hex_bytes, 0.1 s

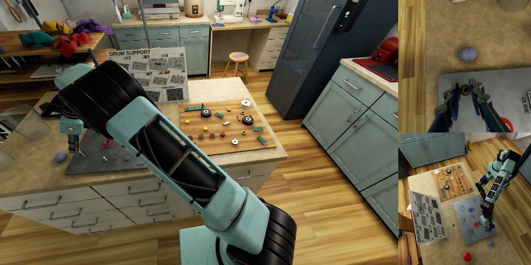R -507 521 392, -45 88 -11, -26 -1 97, 21. Base. Camera 611, 0 74 67, 100 0 0

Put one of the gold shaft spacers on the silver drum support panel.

7F6800819800800800E38800800800
